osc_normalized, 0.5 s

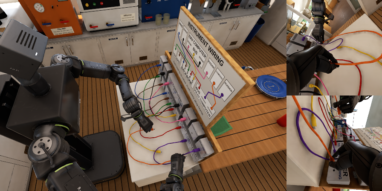R 578 -304 864, 69 18 -70, 1 97 26, 2, tips 12 30 104, 13 52 105, 6 38 53, -8 36 47, -18 35 43. L 440 -112 875, 18 5 -98, -43 90 -3, 0, tips 9 -41 101, 17 -35 101, 5 -37 52, -8 -36 47, -18 -35 43. Base. Camera 353 -406 1661, 13 56 -82, 97 -24 -1

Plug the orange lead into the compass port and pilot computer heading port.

[0.000, 0.000, 0.000, 0.000, 0.000, 0.000, 0.99, 0.000, 0.000, 0.000, 0.000, 0.000, 0.000, 0.000, 0.000, 0.000, 0.000, 0.000, 0.000, 0.000, 0.000, 0.000, 0.019, 0.102, -0.258, -0.026, 0.127, 0.098, 1.00, -0.006, 0.052, 0.030, -0.011, -0.058, 0.029, 0.000, 0.000, 0.007, 0.000, 0.000, 0.000, 0.000, 0.000, 0.000, 0.000, 0.000, 0.000]
